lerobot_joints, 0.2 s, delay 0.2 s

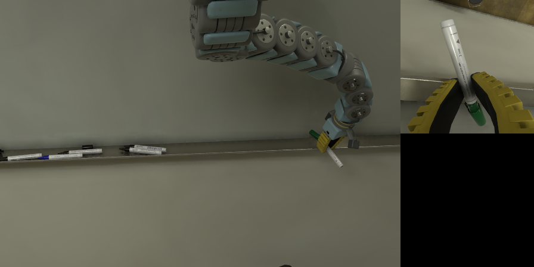R joints -6 18 32 -6 63 -21 -117, 512 -369 25, 33 17 -93, -47 88 0, 13. Torso joints 437. Base. Camera -843 119 1041, 82 -6 -57, -7 -100 0
{"j1.pos": -6.0, "j2.pos": 18.0, "j3.pos": 31.9, "j4.pos": -5.6, "j5.pos": 62.6, "j6.pos": -21.5, "j7.pos": -116.6, "grip.pos": 14, "t1.pos": 437.1, "forward.pos": 0.0, "left.pos": 0.0, "turn_left.pos": 0.0}

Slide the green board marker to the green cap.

{"j1.pos": -0.6, "j2.pos": 23.4, "j3.pos": 30.9, "j4.pos": -10.3, "j5.pos": 51.7, "j6.pos": -15.2, "j7.pos": -110.0, "grip.pos": 11, "t1.pos": 435.3, "forward.pos": 0.0, "left.pos": 0.1, "turn_left.pos": 0.0}
